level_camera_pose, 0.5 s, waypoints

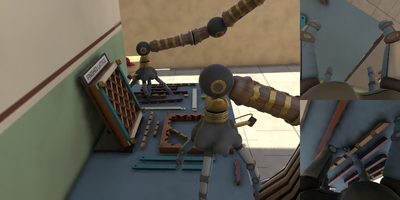R -72 691 1572, 1 100 0, 22 0 98, 6, tips 0 -13 178, 138 0 164, 0 13 179, -138 0 164. L 136 543 641, 0 100 0, 89 0 -46, 195, tips 0 110 179, 110 0 179, 0 -110 179, -110 0 179. Base. Camera 713, -4 42 91, 100 9 0
R482673643501600500522500598006t500500500i500500500m500500500r500500500 L534636410500600500589500454195t500500500i500500500m500500500r500500500 B500500500

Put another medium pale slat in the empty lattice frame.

R482672643501600500522500598000t500513492i485500510m500480487r515500510
